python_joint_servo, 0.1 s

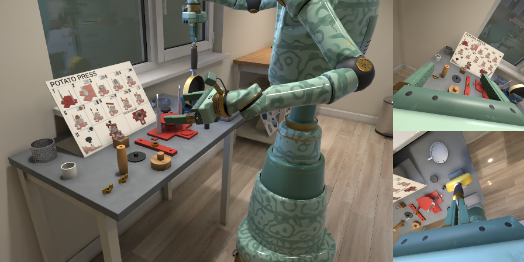R joints 79 3 -66 58 111 -127 -74, 550 -30 1112, 0 0 -100, -21 -98 0, 5. L joints -46 13 54 108 -71 44 -81, 218 565 1022, 97 10 -24, 15 -97 21, 110. Torso joints 453. Base. Camera -235 1191 1312, 48 -77 -42, -84 -54 1
right.servo_j([1.384, 0.048, -1.145, 1.005, 1.935, -2.218, -1.283])
right.gripper.move(0.005)
left.servo_j([-0.805, 0.230, 0.942, 1.885, -1.248, 0.762, -1.409])
left.gripper.move(0.110)
torso.move(0.453)
base.move(0.000, 0.000, 0.000)

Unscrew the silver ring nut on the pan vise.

right.servo_j([1.356, 0.036, -1.085, 1.001, 1.905, -2.266, -1.728])
right.gripper.move(0.000)
left.servo_j([-0.806, 0.229, 0.941, 1.887, -1.249, 0.759, -1.407])
